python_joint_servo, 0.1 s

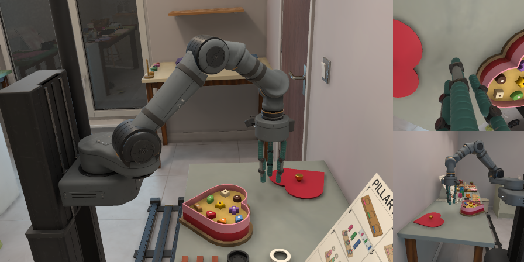R joints 39 -67 40 88 -16 62 15, 546 99 103, -1 0 -100, -5 -100 0, 39. Torso joints 739. Base. Camera 404 -950 696, -7 92 -38, 100 6 -6
arm.servo_j([0.673, -1.169, 0.699, 1.533, -0.287, 1.079, 0.256])
arm.gripper.move(0.039)
torso.move(0.739)
base.move(0.000, 0.000, 0.000)

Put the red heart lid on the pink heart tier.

arm.servo_j([0.538, -1.053, 0.796, 1.367, -0.314, 1.149, 0.386])
